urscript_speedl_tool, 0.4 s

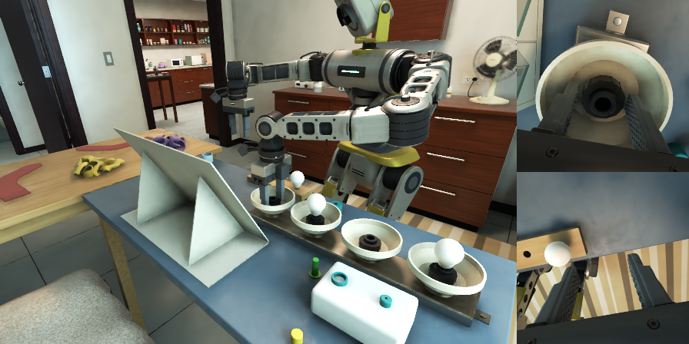R -76 277 989, 0 100 0, -74 0 67, 53. L 25 384 682, 0 100 0, 68 0 74, 51. Base. Camera 450, -1 40 92, 100 4 0

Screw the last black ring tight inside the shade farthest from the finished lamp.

speedl(in_tool([0.000, 0.000, 0.000, 0.00, 0.00, 0.00]), a=5) # right
rq_move(131) # right
speedl(in_tool([0.000, 0.000, 0.000, 0.00, -0.01, -2.18]), a=5) # left
rq_move(137) # left
set_base([0.000, 0.000, 0.000])
